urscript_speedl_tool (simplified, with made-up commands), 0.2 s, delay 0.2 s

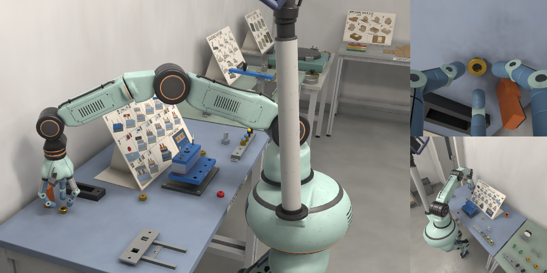R -407 728 1125, 1 100 0, -94 1 35, 37, tips 0 -27 146, 23 13 146, -23 13 147. Base. Camera 768, 1 41 91, 100 -3 0

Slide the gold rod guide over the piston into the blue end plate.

speedl(in_tool([0.001, -0.006, 0.011, 0.00, 0.00, 0.00]), a=5)
rq_move(188)
set_thumb([0.000, 0.000, 0.000])
set_index([0.000, 0.000, 0.000])
set_middle([0.000, 0.000, 0.000])
set_base([0.000, 0.000, 0.00])
